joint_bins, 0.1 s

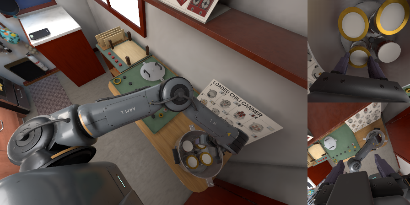R joints 153 2 -138 52 74 110 -54, 451 -13 746, 17 11 -98, -31 -94 -16, 94. L joints 94 -16 -123 66 -60 16 -148, 469 -112 110, 0 0 -100, -60 80 0, 55. Torso joints 766. Base. Head 47 63. Camera 204 46 789, 31 33 -89, 73 -68 0

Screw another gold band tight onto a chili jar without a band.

128 128 128 128 128 128 128 255 131 129 131 130 125 129 131 209 128 128 128 128 128 128
